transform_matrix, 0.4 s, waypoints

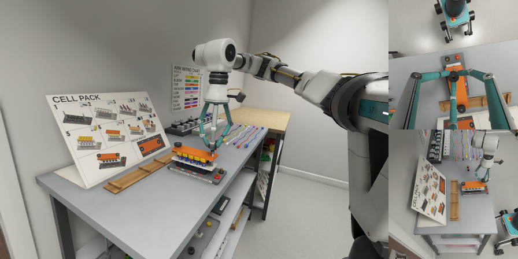R 417 -153 117, 1 0 -100, 74 67 0, 23, tips 0 -17 199, 15 10 199, -17 10 199. Base. Camera 278 393 325, 35 -90 -27, -93 -37 5
matrix: -0.673 0.739 0.005 0.417 0.739 0.673 0.000 -0.153 -0.003 0.004 -1.000 0.117; gripper: 0.023; thumb: 0.000 -0.017 0.199; index: 0.015 0.010 0.199; middle: -0.017 0.010 0.199
base: 0.000 0.000 0.000

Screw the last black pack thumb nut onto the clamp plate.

matrix: -0.699 0.715 -0.001 0.414 0.715 0.699 0.008 -0.149 0.007 0.005 -1.000 0.115; gripper: 0.008; thumb: 0.000 0.000 0.194; index: -0.006 -0.002 0.191; middle: 0.007 -0.005 0.189
